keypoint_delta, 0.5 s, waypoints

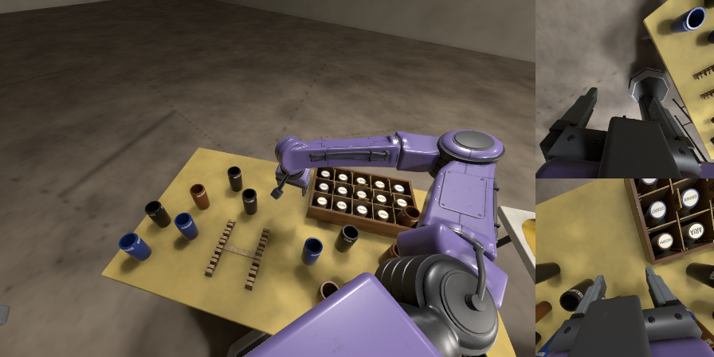R 86 544 435, 11 96 25, 92 0 -40, 72. L -489 400 27, 0 100 0, 87 0 48, 94. Base. Head -29 49. Camera 702, 0 75 66, 100 0 0

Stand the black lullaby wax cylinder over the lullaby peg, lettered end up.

R351521514486499491494500514 L500500500499500500500501500 B500500500 E500500
